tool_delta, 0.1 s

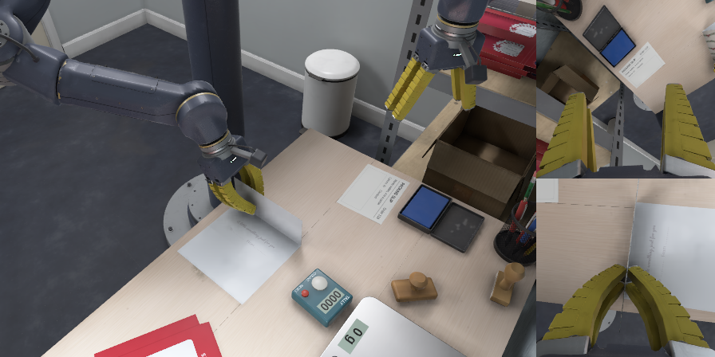R -33 696 598, 39 90 -19, -63 10 -77, 0. L 296 491 658, 0 100 0, -97 0 -25, 110. Camera 1434, 0 71 70, 100 0 0

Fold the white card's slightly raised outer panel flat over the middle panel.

R500503500516500508501 L500500500
